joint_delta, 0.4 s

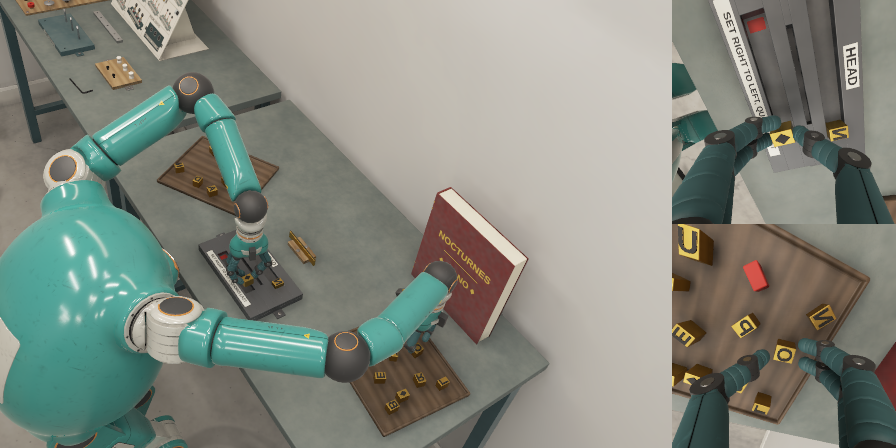R joints 99 75 -75 67 97 -87 -4, 594 -419 49, 0 -1 -100, 94 33 0, 31, tips 0 -24 145, 12 24 147, -12 24 146. L joints 140 33 -100 111 -68 64 78, 353 -55 64, 0 0 -100, 94 -34 0, 15, tips 0 17 144, 12 -11 145, -12 -19 147. Torso joints 411. Base. Camera -229 -929 1336, 49 51 -71, 79 -59 12

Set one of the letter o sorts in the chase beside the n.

R500497474499509524498499t500500500i500500500m500500500 L489487489495484486516485t500494498i500500500m500508498 B500500500
